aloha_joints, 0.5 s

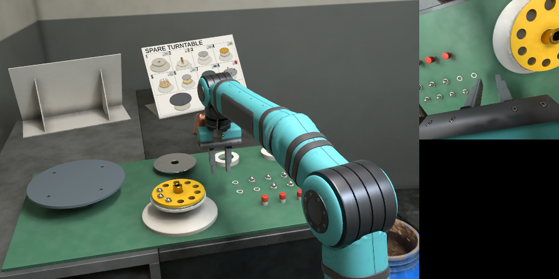R joints 0 10 82 0 88 10, 758 -5 101, -1 0 -100, 19 98 0, 30. Camera -316 416 701, 86 -31 -41, -37 -93 -5
[0.009, 0.170, 1.428, 0.003, 1.545, 0.181, 0.27]

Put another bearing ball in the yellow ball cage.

[0.150, 0.256, 1.388, -0.002, 1.496, 0.039, 0.27]
